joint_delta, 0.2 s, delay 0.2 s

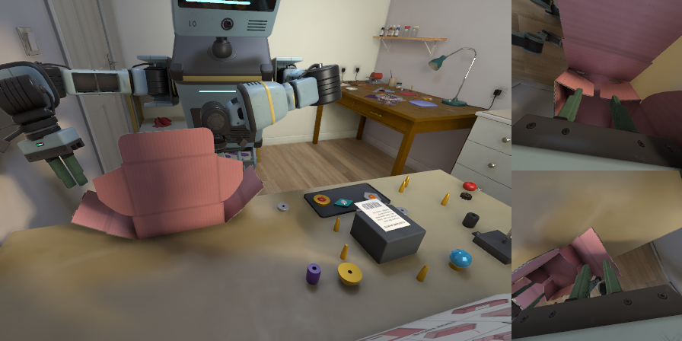R joints 132 64 -95 95 -75 82 -140, 540 -357 154, 8 25 -96, -15 -95 -26, 24. L joints 132 9 -104 93 -81 72 4, 476 -37 79, 1 -8 -100, 98 20 -1, 51. Torso joints 331. Base. Camera 1083 19 476, -86 10 -49, 10 99 2

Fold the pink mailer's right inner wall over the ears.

R420479504381498436374496 L491496492499493493502499 B500500500
